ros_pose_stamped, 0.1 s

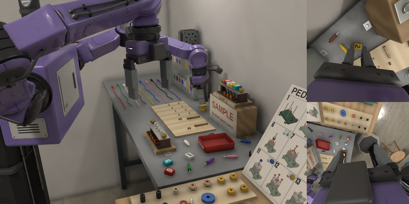R 410 -246 313, 1 0 -100, -76 -65 0, 94. L 622 347 52, 12 -7 -99, -47 -88 0, 24. Base. Camera 441 -968 545, -3 94 -35, 100 1 -6
right_pose: {position: {x: 0.4100, y: -0.2463, z: 0.3132}, orientation: {x: -0.908, y: 0.420, z: -0.003, w: 0.000}}
right_gripper: {position: 0.0940}
left_pose: {position: {x: 0.6224, y: 0.3466, z: 0.0525}, orientation: {x: 0.968, y: -0.240, z: 0.066, w: 0.018}}
left_gripper: {position: 0.0238}
base: {forward: 0.0000, left: 0.0000, turn_left: 0.000}

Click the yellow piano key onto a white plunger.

left_pose: {position: {x: 0.6225, y: 0.3466, z: 0.0423}, orientation: {x: 0.969, y: -0.236, z: 0.066, w: 0.017}}
left_gripper: {position: 0.0418}
base: {forward: -0.0001, left: 0.0000, turn_left: 0.000}
